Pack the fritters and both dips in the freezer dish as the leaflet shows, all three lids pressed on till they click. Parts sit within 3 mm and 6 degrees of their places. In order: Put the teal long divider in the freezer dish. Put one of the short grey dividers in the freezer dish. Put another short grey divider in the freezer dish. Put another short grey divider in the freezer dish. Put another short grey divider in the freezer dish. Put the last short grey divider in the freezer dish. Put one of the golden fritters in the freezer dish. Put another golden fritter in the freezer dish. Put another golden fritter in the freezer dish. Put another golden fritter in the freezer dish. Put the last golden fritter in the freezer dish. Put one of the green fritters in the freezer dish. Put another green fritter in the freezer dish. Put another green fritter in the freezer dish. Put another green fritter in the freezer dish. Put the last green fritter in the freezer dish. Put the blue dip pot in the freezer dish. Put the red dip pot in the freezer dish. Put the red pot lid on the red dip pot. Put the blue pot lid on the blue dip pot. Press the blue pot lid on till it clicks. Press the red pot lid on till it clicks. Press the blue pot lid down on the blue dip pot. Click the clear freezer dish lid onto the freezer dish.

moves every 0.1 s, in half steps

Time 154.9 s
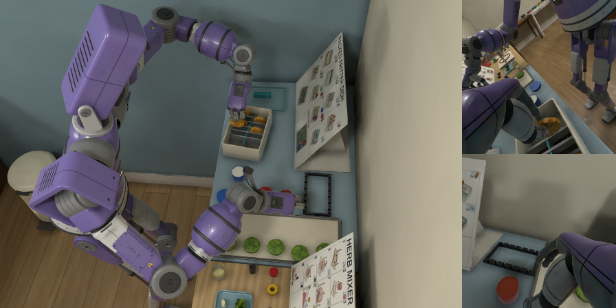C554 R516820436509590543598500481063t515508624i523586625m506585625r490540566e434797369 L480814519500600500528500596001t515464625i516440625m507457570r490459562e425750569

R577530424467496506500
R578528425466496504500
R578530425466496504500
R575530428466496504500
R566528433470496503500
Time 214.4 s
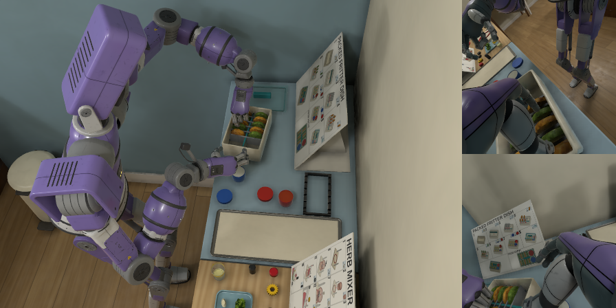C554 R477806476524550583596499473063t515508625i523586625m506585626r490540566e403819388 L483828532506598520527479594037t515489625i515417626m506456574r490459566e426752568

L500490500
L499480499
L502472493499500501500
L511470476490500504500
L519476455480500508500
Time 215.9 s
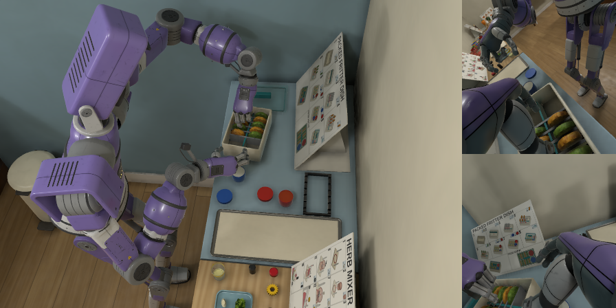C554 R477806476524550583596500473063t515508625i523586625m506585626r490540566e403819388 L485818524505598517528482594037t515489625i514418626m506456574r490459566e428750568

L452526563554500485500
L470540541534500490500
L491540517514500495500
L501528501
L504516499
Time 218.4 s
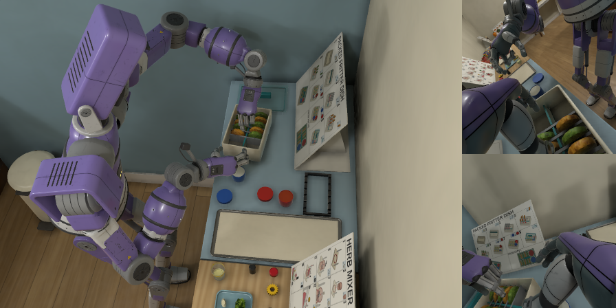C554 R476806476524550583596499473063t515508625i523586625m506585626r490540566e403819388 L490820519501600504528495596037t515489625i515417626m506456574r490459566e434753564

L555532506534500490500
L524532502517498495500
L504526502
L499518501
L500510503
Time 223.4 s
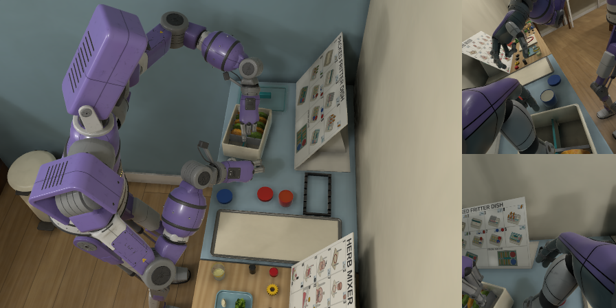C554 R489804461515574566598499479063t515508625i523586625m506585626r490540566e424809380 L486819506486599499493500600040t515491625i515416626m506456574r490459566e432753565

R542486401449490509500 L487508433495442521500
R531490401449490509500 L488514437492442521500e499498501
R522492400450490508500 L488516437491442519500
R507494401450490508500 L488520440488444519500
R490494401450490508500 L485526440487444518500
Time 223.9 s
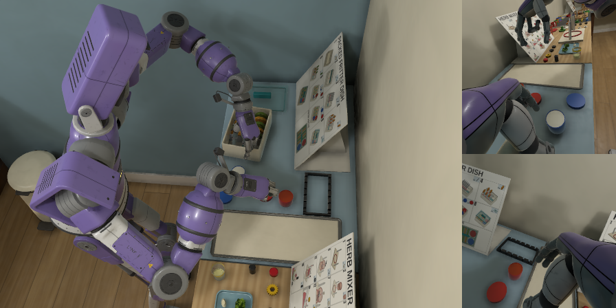C554 R496802434504596527599500488063t515508625i523586625m506585626r490540566e435794367 L482823489472594482445500583040t515491625i515416626m506456574r490459566e432753565

R469494417453490505500 L488532449487446515500
R459496437460492504500 L489532459487452512500
R467498465476496503500 L491522476490470507500
L496508490494488503500
hold
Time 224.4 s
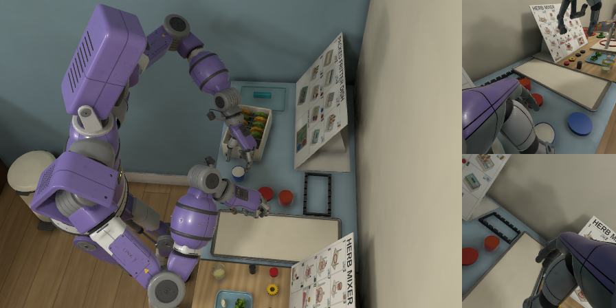C554 R488802418500600500600500493063t515508625i523586625m506585626r490540566e435788359 L480828479472589464421500561040t515491625i515416626m506456574r490459566e432756565

hold
hold
hold
L500522500
L501542499
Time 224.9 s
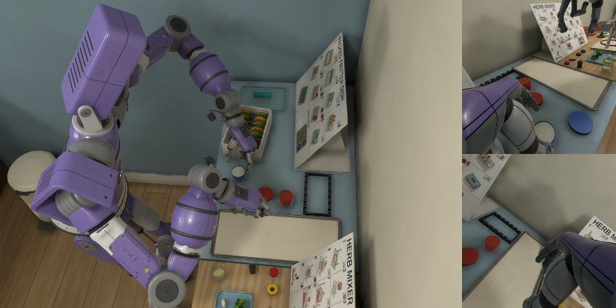C554 R489802419499600500600501493063t515508625i523586625m506585626r490540566e435788360 L480831479472589464421500561040t515491625i515416626m506456574r490459566e432756564

L501550499
L500542500e512512489
L500524500
L500508500501498499500
hold
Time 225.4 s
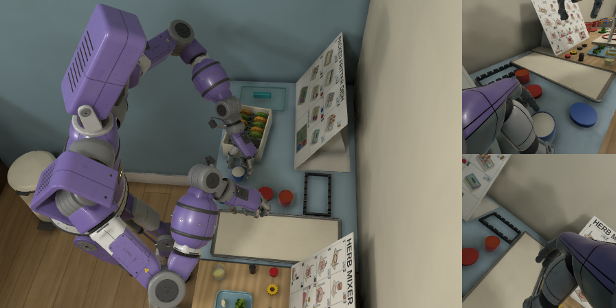C554 R489802419499600500600501493063t515508625i523586625m506585626r490540566e435788360 L480838479473589464420500560040t515491625i515416626m506456574r490459566e435759562

L500500500
hold
Lt500498500i500502500
Lt500496500i500504500
Lt500496500i500504500
Lt500496500i500505500
Lt500497500i500505500
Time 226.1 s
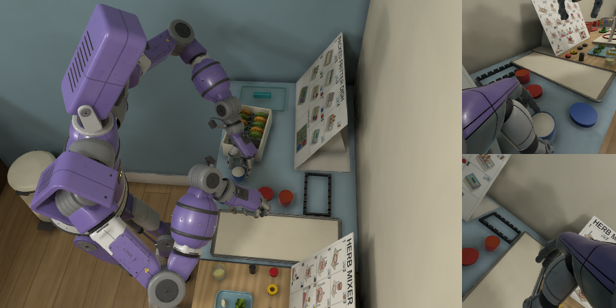C554 R489802419499600500600501493063t515508625i523586625m506585626r490540566e435788360 L480838479473589464420500560034t515487625i515420626m506456574r490459566e435759562

Lt500497500i500505500
Lt500496500i500505500
Lt500496500i500506500
Lt500499500i500502500
Lt500495499i500506499m500500498r500500498
Lm500500497r500500497
Lt500493499i500507499m500500497
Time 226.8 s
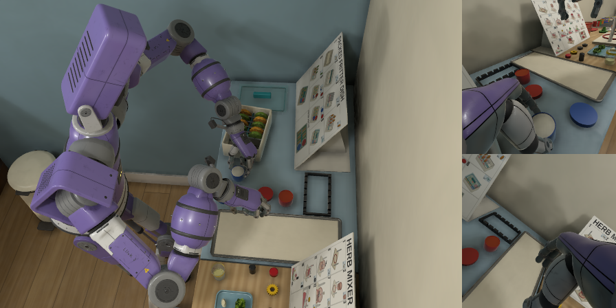C554 R489802419499600500600501493063t515508625i523586625m506585626r490540566e435788360 L480838479473589464420500560028t515484624i515426626m506456572r490459564e435759562

Lm500500497r500500497
Lm500500497r500500497
Lm500500497r500500497
hold
L500496500m500500498r500499498
L501480501500502500500
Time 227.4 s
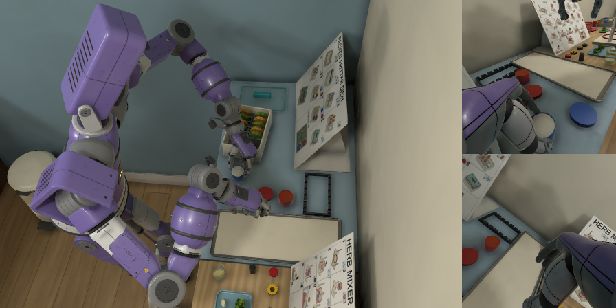C554 R489802419499600500600501493063t515508625i523586625m506585626r490540566e435788360 L480838479473589464420500560028t515484624i515426626m506456567r490459560e435759562

L501460504
L499442520500510500500
L496432537501520501500
L496424555500528500500
L494428568499532501500
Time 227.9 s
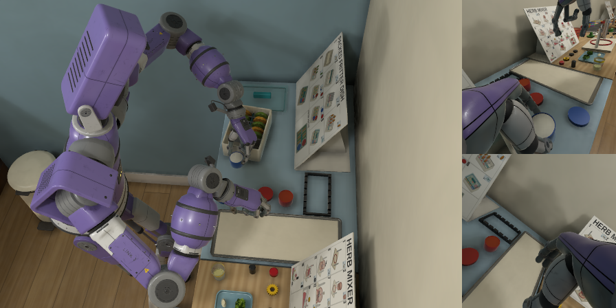C554 R489802419499600500600501493063t515508625i523586625m506585626r490540566e435788359 L480823486469590468428500570028t515484624i515426626m506456566r490458559e429754567

L494438585499534501500
L494458590499532501500
L494496585499530501500
L494528571499528501500
L497530541500518503500
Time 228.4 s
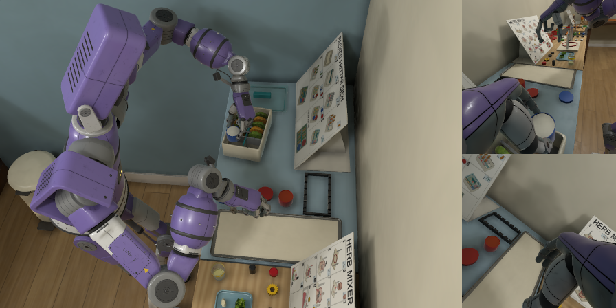C554 R489802419499600500600501493063t515508625i523586625m506585626r490540566e435788359 L478817507461589476450501586028t515484624i515426626m506456566r490458559e424752570

L499512514
hold
L500500500501500499500
hold
L500502500
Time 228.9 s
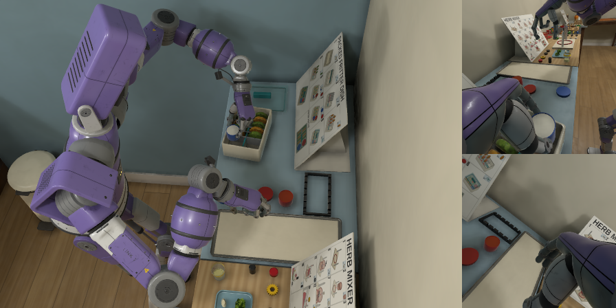C554 R489802419499600500600501493063t515508625i523586625m506585626r490540566e435788359 L478819509460589478452500588028t515484624i515426626m506456566r490458559e424753569

L501516499
L502532496e513506493
L502542496e514508492
L501546499
L500546500
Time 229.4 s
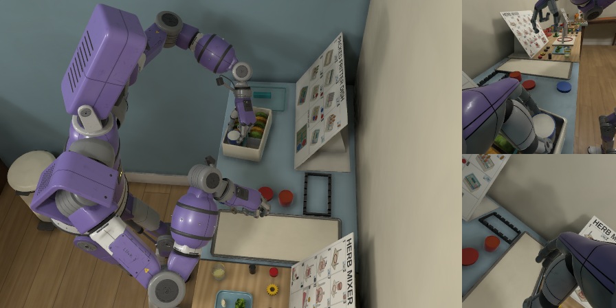C554 R489802419499600500600501493063t515508625i523586625m506585626r490540566e435788360 L478827508460589478452500588028t515484624i515426626m506456566r490458559e427755568

L500542500
L500532500
L500526500
hold
L500504500t500495499i501505499
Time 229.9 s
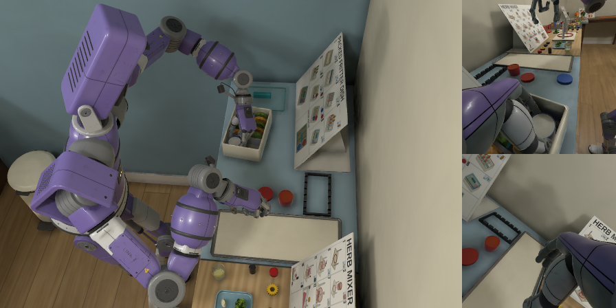C554 R489802419499600500600501493063t515508625i523586625m506585626r490540566e435788360 L478835508460589478452500588028t515484624i515426626m506456566r490458559e428758566

Lt500498500i500502500
Lt500501500i500499500
Lt500501500i500499500
Lt500502500i500498500
Lt500503500i500498500
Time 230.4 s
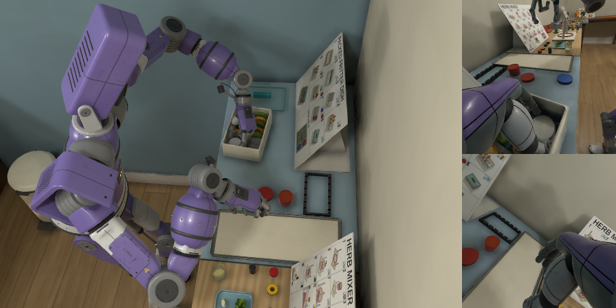C554 R489802419499600500600501493063t515508625i523586625m506585626r490540566e435788359 L478835508460589478452500588030t514486624i515424626m506456566r490458559e428758566

Lt500501500i500496500m500500503r500501502
Lm500500504r500501503
hold
hold
hold
Li500498500
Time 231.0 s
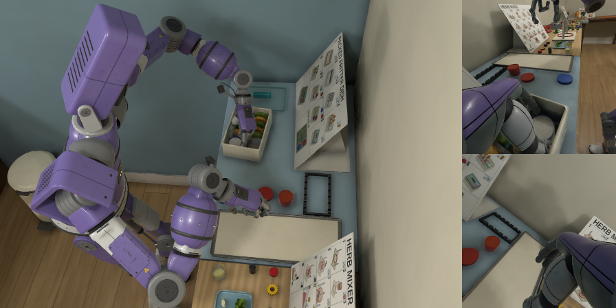C554 R489802419499600500600501493063t515508625i523586625m506585626r490540566e435788359 L478835508460589478452500588033t514486624i515421626m506456570r490459562e428758566

L500498500
L500486500
L500468500
L500448500
L500440500i501498500
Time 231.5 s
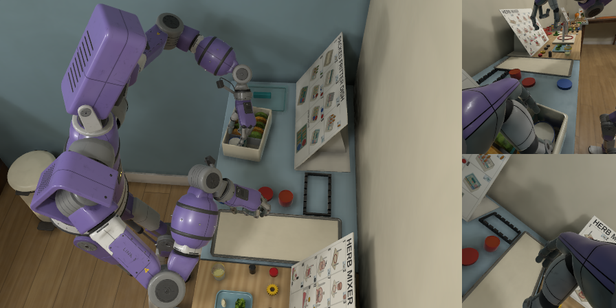C554 R489802419499600500600501493063t515508625i523586625m506585626r490540566e435788359 L478827508461589478452500588033t514486624i515420626m506456570r490459562e427756567

L500456500499500501500i501500500r500500501
Lt500499500i500501500m500500502r500500502
Lm500500503r500500503
hold
L503498494500496500500t500503500i500497500m500500502r500500502
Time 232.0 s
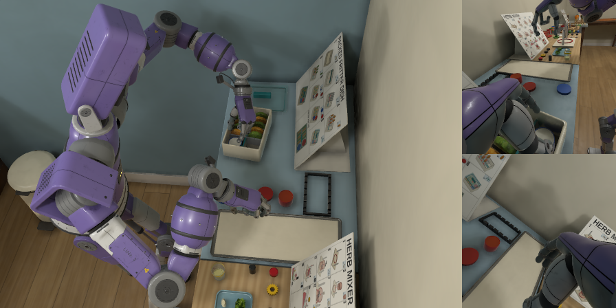C554 R489802419499600500600501493063t515508625i523586625m506585626r490540566e435788359 L478823508460589477452500588033t514486624i515420626m506456573r490459565e426754568

L521482470500476500500t500505500i500495500
L540468444500454500500i500496500
L554466426500442500500e510482499
L555476424501440499500
L552484427501444499500
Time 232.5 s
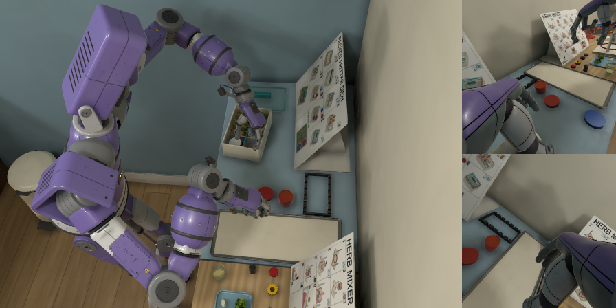C554 R489802419499600500600501493063t515508625i523586625m506585626r490540566e436788360 L490817492472589464420499560039t514490624i515416626m506456574r490459566e428751568

L545488434499452499500
L544494435499454499500
L541500438499456499500e541510473
L541502438500458500500e538534470
L544508435500452500500e544552459
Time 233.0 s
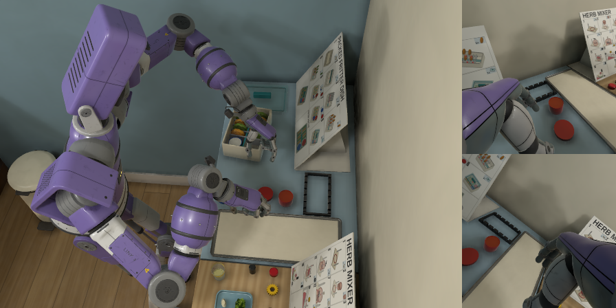C554 R489802419499600500600501493063t515508625i523586625m506585626r490540566e436788360 L501816476488589456403499525039t514491624i515416626m506456574r490459566e438753562

L552514427501444499500
L557524420500440497500
L557532420500438497500
L550542427500440497500
L542550439501446499500
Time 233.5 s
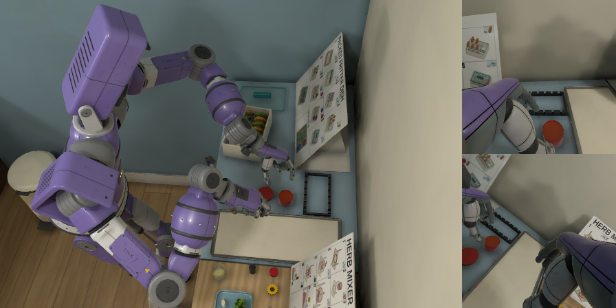C554 R489802419499600500600501493063t515508625i523586625m506585626r490540566e436788360 L515824456511589456403500474040t514491624i515416626m506456574r490459566e453769542

L527544459501460499500e530542423
L512524481e516518458
L503506497501494499500
hold
R500500500
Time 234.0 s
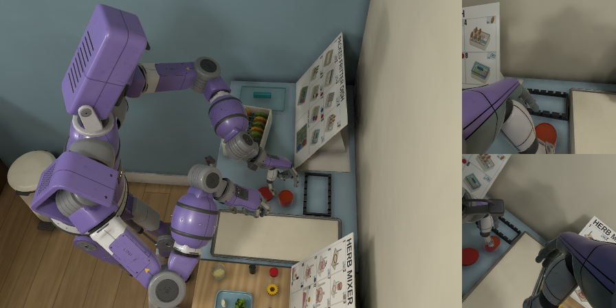C554 R489802419499600500600501493063t515508625i523586625m506585626r490540566e436788360 L518828453518589458408500462040t514491624i515416626m506456574r490459566e456774532

hold
L500504497
L500524497
L500544497499498501500
L499550499
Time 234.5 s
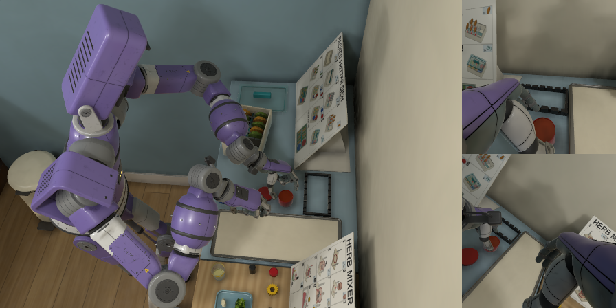C554 R489802419499600500600501493063t515508625i523586625m506585626r490540566e436788360 L518834452517589458408499461040t514491624i515416626m506456574r490459566e456777531

L501540499
L500526500
hold
hold
hold
Lt500494500i500504500
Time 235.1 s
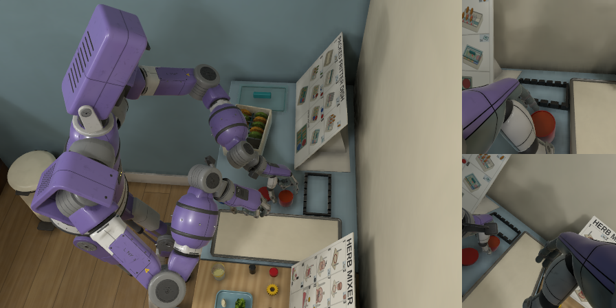C554 R489802419499600500600501493063t515508625i523586625m506585626r490540566e436788360 L518838452517589458408500461039t514490624i515416626m506456574r490459566e455780530

hold
Li500504500
Lt500496500i500505500
Li500505500
Lt501497500i500505500
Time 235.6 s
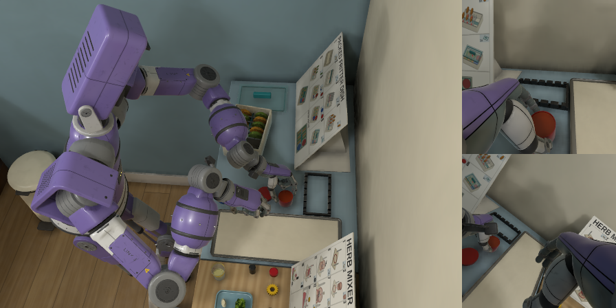C554 R489802419499600500600501493063t515508625i523586625m506585626r490540566e436788360 L518838452517589458408500461029t514483624i515423626m506456574r490459566e455780530

Lt501496500i500502500
Lt501498500i501503500
Lt500495499i501506499m500500497r500500498
Lr500500497
Lt500494499i500507499m500500497
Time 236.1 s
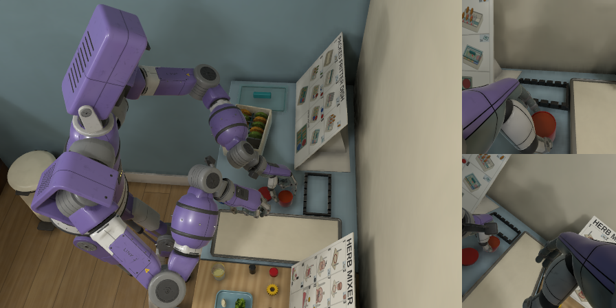C554 R489802419499600500600501493063t515508625i523586625m506585626r490540566e436788360 L518838452517589458408500461027t515483624i515425625m506456571r490459563e455780530

Lm500500497r500500497
Lm500500497r500500497
Lm500500497
Lm500500497r500499498
hold
L500490500
L499470501
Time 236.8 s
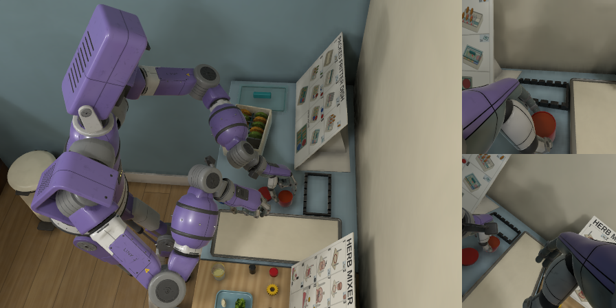C554 R489802419499600500600501493063t515508625i523586625m506585626r490540566e436788360 L518838452517589458408499461027t515483624i515425625m506456566r490458559e455780530

L492454518e503472524
L479452542501500501500
L468452568
L460450580
L457450586500498500500e451458583
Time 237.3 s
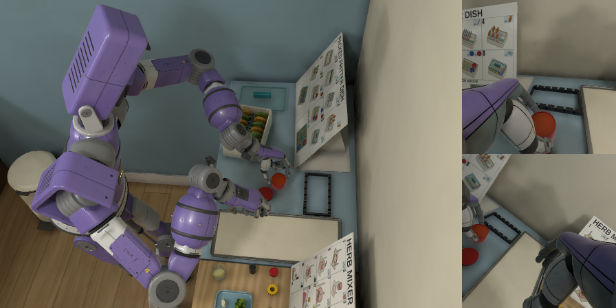C554 R489802419499600500600501493063t515508625i523586625m506585626r490540566e436788360 L512826464517589458408500461027t515483624i515425625m506456566r490458559e450772543

L455454587500496500500e447456579
L455458590500494500500e439458575
L454466592500492500500e431460572
L454472592500492500500
L452484596500494500500
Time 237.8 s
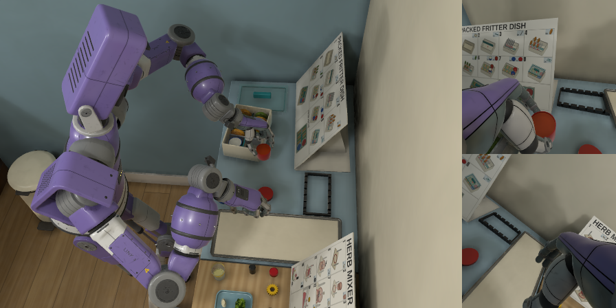C554 R489801419499600500600501493063t515508625i523586625m506585626r490540566e436788359 L501816487521589459410500456027t515483624i515425625m506456566r490458559e434762562

L454502592500494503500
L460522578499494501500
L472528556500496500500
L488518525
hold
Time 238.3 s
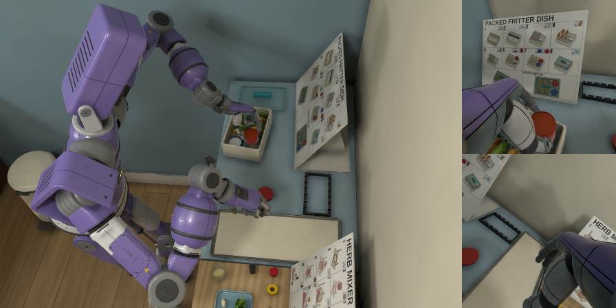C554 R489802419499600500600501493063t515508625i523586625m506585626r490540566e435788359 L492819504522589460412500452027t515483624i515425625m506456566r490458559e418756571

L500500500
hold
hold
L501516499499498501500
L503532500
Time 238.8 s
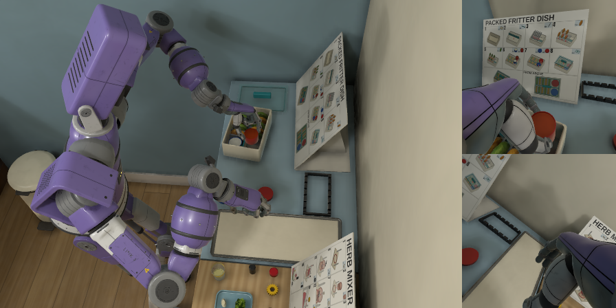C554 R489802419499600500600501493063t515508625i523586625m506585626r490540566e436788360 L492820504522589460412500452027t515483624i515425625m506456566r490458559e418756571

L503544500497498500500
L501546501
L500546500
L500542500
L500532500
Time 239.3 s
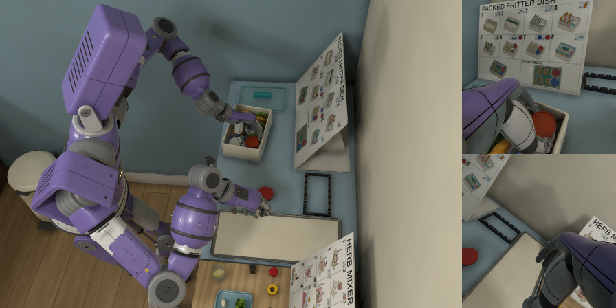C554 R489802419499600500600501493063t515508625i523586625m506585626r490540566e436788360 L493831504522588459413499451027t515483624i515425625m506456566r490458559e420761569

L499524499
L499514501
Lt500495500i501505500
Lt500498500i500502500
Lt500501500i500499500
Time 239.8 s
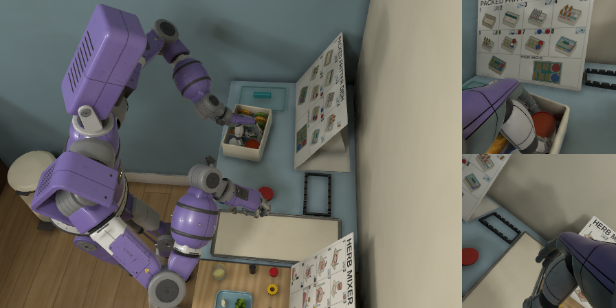C554 R489802419499600500600501493063t515508625i523586625m506585626r490540566e436788360 L492835504522588459413499451028t514483624i515424626m506456566r490458559e420763569

Lt500501500i500499500
Lt500502500i500498500
Lt500502500i500498500
hold
hold
